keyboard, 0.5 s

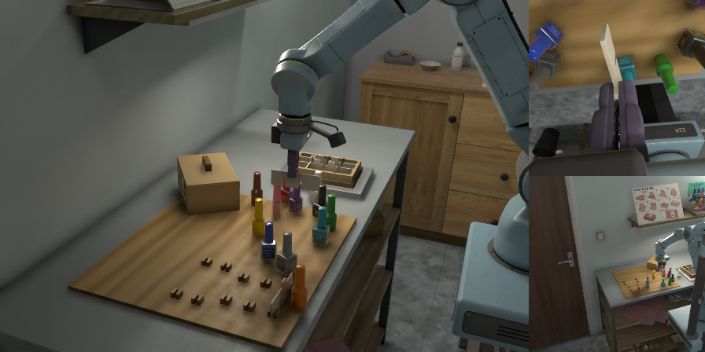R 66 472 1086, 0 100 -1, 30 0 95, 2. Base. Camera 634, 1 41 91, 100 -2 0

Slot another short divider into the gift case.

> d34 f2 w107 e38 x2
